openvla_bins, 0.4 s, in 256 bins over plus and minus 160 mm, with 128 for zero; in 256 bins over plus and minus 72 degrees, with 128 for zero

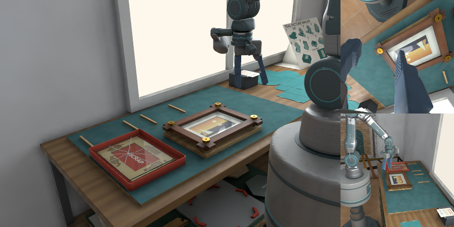R 240 -103 1024, 6 91 41, -99 0 14, 70. Base. Camera 557, -6 -91 -40

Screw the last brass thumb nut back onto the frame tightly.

116 117 113 126 91 111 198 128 128 128
